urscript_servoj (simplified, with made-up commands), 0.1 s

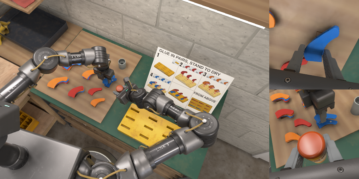R joints 96 53 -115 124 -20 -9 -93, 501 -146 159, 33 69 -64, 90 -44 0, 39. L joints 93 -14 -119 51 -67 21 -31, 590 -29 60, 0 0 -100, -17 -99 0, 38. Torso joints 774. Base. Camera 75 -356 1116, 43 12 -90, 29 -96 1
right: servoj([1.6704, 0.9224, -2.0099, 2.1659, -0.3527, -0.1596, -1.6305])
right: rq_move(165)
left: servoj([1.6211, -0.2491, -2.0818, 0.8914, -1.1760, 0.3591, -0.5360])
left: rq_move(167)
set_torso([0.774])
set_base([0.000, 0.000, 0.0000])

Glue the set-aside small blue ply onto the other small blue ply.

right: servoj([1.6704, 0.9302, -2.0101, 2.1739, -0.3555, -0.1586, -1.6327])
right: rq_move(188)
left: servoj([1.5849, -0.2851, -2.1137, 0.8374, -1.1529, 0.3655, -0.5654])
left: rq_move(181)
